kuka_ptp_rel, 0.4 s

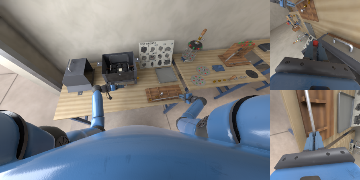R joints 54 13 65 40 -71 14, 461 -509 43, 60 22 -77, 77 10 63, 9. L joints 8 3 92 61 -79 -28, 529 88 189, 36 -82 -45, 44 58 -69, 17. Torso joints 718. Base. Camera 95 -4 905, 48 -3 -88, -6 -100 0

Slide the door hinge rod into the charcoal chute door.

R: PTP_REL {A1 4.97, A2 -0.97, A3 -3.20, A4 15.82, A5 -0.07, A6 -13.57}
R: GRIP(0.0)
L: PTP_REL {A1 3.23, A2 2.28, A3 -1.09, A4 11.38, A5 -5.52, A6 8.70}
L: GRIP(0.4)
